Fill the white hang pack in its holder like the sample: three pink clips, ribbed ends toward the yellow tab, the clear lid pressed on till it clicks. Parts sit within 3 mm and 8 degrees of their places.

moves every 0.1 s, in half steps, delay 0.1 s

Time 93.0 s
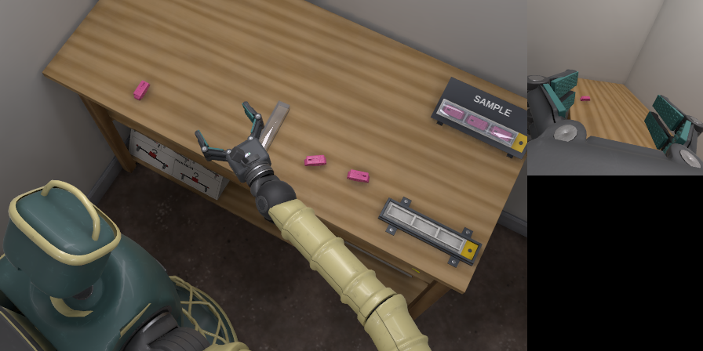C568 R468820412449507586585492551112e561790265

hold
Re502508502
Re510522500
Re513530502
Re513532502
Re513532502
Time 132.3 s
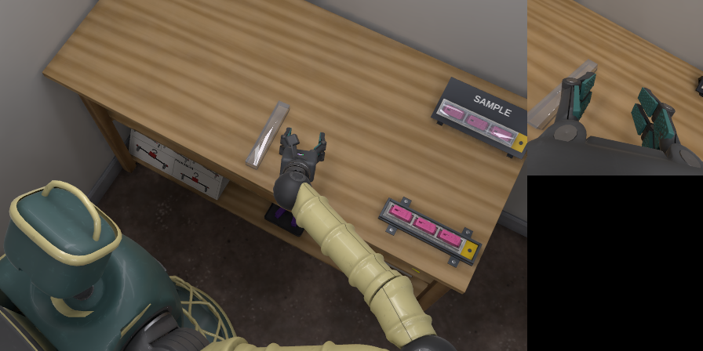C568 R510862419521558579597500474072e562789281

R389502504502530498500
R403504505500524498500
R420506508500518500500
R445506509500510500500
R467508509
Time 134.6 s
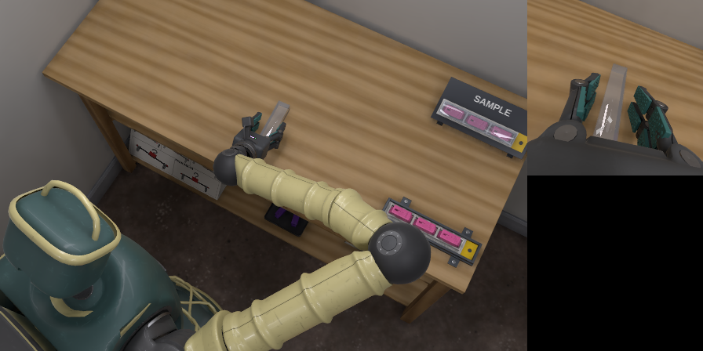C568 R493878437537557573589500455059e554791327

hold
hold
R500500498500500500460
R500500500500500500460
R500500500500500500460
R498500500500500500460
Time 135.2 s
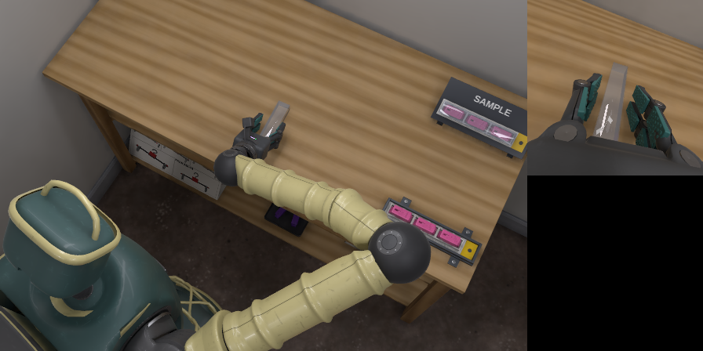C568 R493879437537557573589500455035e554791327

R498500500500500500490
R500500500500500500490
R500500500500500500490
R500500500500500500490
hold
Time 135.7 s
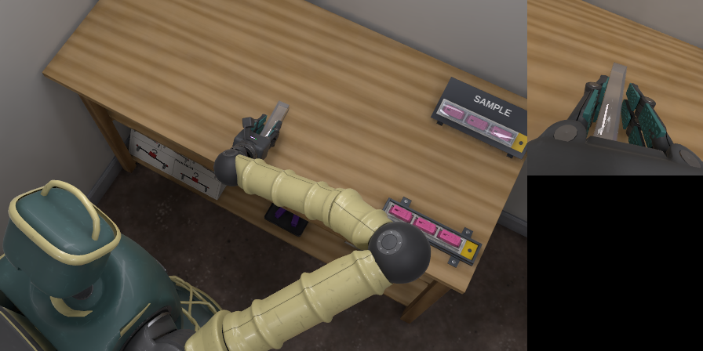C568 R493879437537557573589500455032e554791327

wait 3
R509482492500502500500
R523466483500504500500
R545460469500510500500
R565464457500518500500
R575468448500526500500
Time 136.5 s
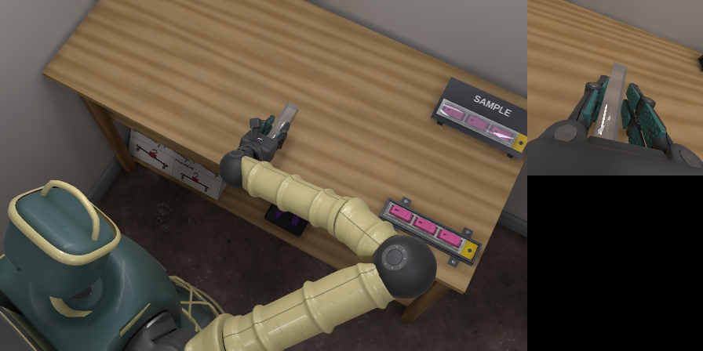C568 R500872432541557571587500450032e555788320

R581474443500534500500
R581478445500538498500
R575484448498538498500
R570486453498538498500
R566486454500540498500
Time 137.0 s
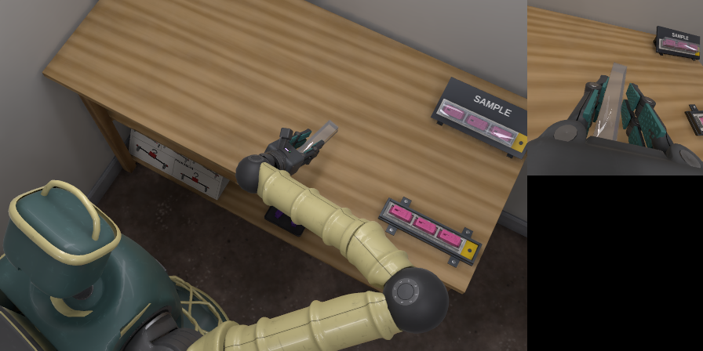C568 R521866417560558555568500426032e558785304

R563490457500540498500
R561492457500540498500
R561492457500540498500
R561492459498540500500
R560492462498538500500
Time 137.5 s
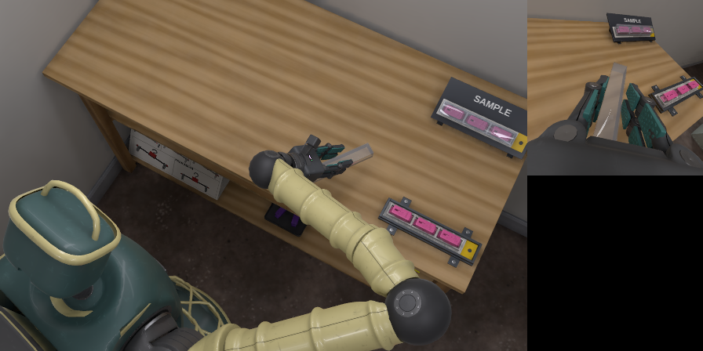C568 R539864404577558528535500406032e559784298

R557494460500538498500
R559494458500540498500
R561494459500540498500
R561496459498538500500e491482496
R561498457498538500500e483468495
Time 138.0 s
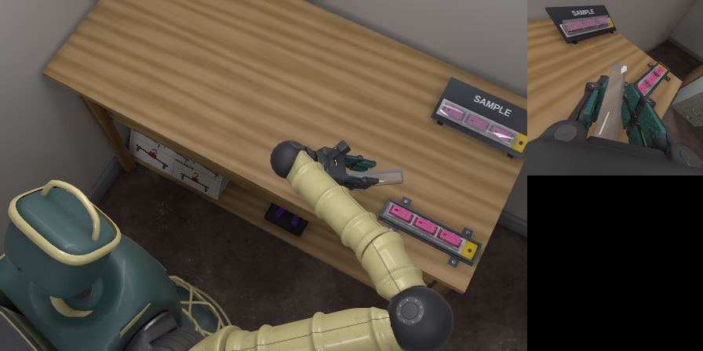C568 R554862394582558503504500400032e559785295

R564494455500540498500e477460498
R568496452500540498500e480464494
R575496448500538500500e478460492
R581498445500538500500e487476486
R582500443500534500500e498494478
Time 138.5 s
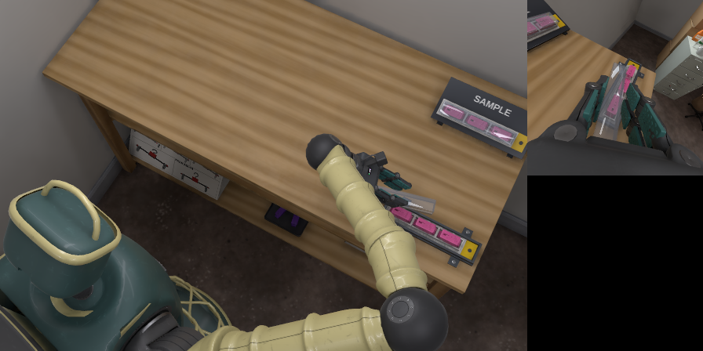C568 R575862380577558472466500406032e554774291

R584506443498530500500e492488481
R573510449500522498500e493488485
R552512465500514498500
R527520482
R509528494
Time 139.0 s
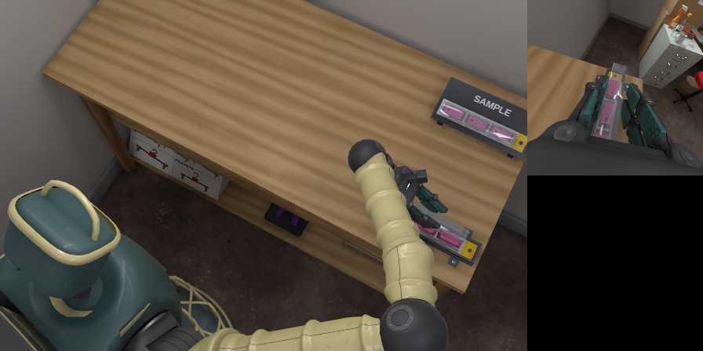C568 R591864369570558459450500414032e554774287

R500522500
R498512500
R498504500
hold
hold
